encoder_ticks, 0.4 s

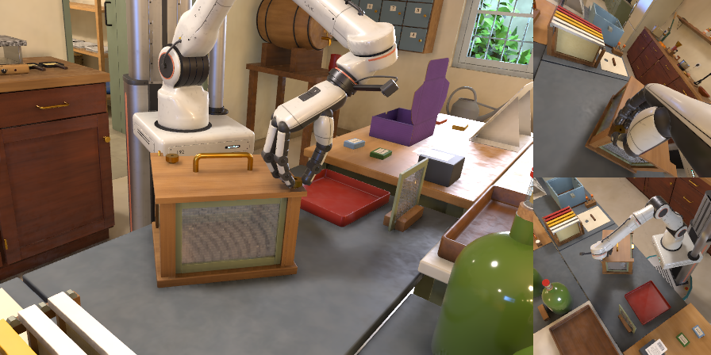R joints -16 31 86 -62 103 98, 619 40 949, -2 2 -100, -26 -97 -1, 17, tips 23 46 176, 31 83 178, 6 86 177, -18 81 173, -39 84 155. Torso joints 496. Base. Camera 1295 -445 1282, -79 48 -38, 49 87 8
1862,2404,3028,1345,3215,3159,17,23,46,176,31,83,178,6,86,177,-18,81,173,-39,84,155,496,0,0,2048

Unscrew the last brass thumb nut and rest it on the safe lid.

1856,2224,3296,1336,2774,3011,3,21,62,171,30,74,175,6,82,176,-18,81,173,-39,84,155,495,0,0,2048
